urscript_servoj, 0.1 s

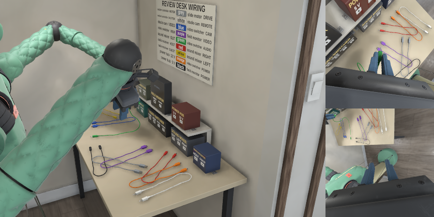R joints 118 100 -81 117 -49 105 -155, 438 -568 545, 8 52 -85, 15 -85 -50, 30. L joints 116 48 -122 115 -80 44 2, 755 137 280, 24 -40 -88, -86 -52 0, 11. Torso joints 712. Base. Camera 198 -1352 890, 40 83 -39, 90 -44 -1
servoj([2.0559, 1.7454, -1.4188, 2.0396, -0.8475, 1.8332, -2.7071]) # right
rq_move(186) # right
servoj([2.0214, 0.8328, -2.1263, 1.9985, -1.3969, 0.7653, 0.0348]) # left
rq_move(230) # left
set_torso([0.712])
set_base([0.000, 0.000, 0.0000])

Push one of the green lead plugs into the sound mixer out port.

servoj([2.0580, 1.7445, -1.4158, 2.0418, -0.8450, 1.8341, -2.7025]) # right
servoj([1.9640, 0.7716, -2.1291, 1.9906, -1.6792, 0.7005, 0.4773]) # left
rq_move(243) # left
set_torso([0.711])
